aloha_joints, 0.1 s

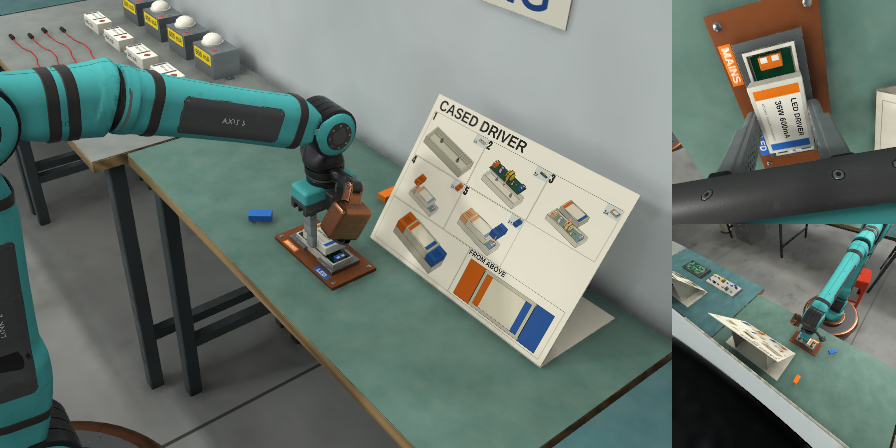R joints 25 0 112 0 68 89, 580 -244 46, 0 0 -100, 92 -40 0, 45. Camera -336 -790 823, 71 40 -58, 50 -86 1
[0.439, 0.000, 1.953, -0.001, 1.183, 1.547, 0.41]

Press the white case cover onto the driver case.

[0.438, 0.004, 1.961, -0.001, 1.172, 1.547, 0.32]
